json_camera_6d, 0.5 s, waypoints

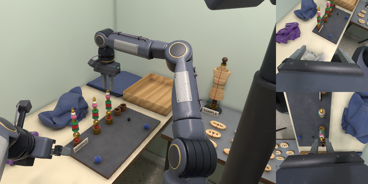R -137 -25 998, -3 86 51, -88 -26 39, 23. L -258 161 620, 7 33 94, 99 9 -11, 110. Camera 1489, 3 -86 -51
{"right": {"position": [-0.137, -0.025, 0.998], "rotation": [-0.469, 0.436, -0.768, -0.883, -0.257, 0.393], "gripper": 0.023}, "left": {"position": [-0.258, 0.161, 0.620], "rotation": [0.122, -0.941, 0.317, 0.990, 0.093, -0.105], "gripper": 0.110}}

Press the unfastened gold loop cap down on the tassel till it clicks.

{"right": {"position": [-0.137, -0.024, 0.999], "rotation": [-0.326, 0.474, -0.818, -0.945, -0.188, 0.267], "gripper": 0.000}, "left": {"position": [-0.258, 0.161, 0.620], "rotation": [0.122, -0.941, 0.317, 0.990, 0.093, -0.105], "gripper": 0.110}}
